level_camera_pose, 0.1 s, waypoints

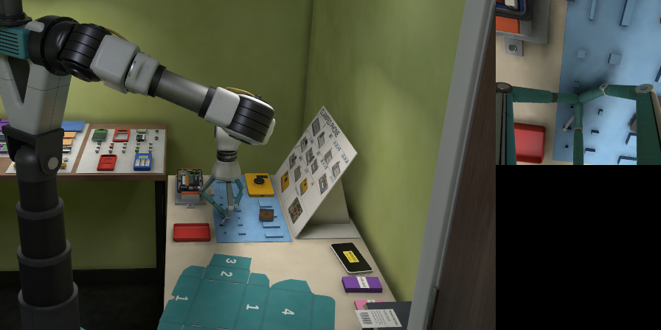R -32 890 1646, 0 100 0, 97 0 -26, 0, tips 0 -6 167, 5 3 168, -5 3 167. Base. Camera 1677, 2 39 92, 100 -4 0
R492722661500600500597500474000t500500500i500500500m500500500 B500500500

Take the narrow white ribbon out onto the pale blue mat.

R491722662500600500597500474001t500502498i497499497m504498499
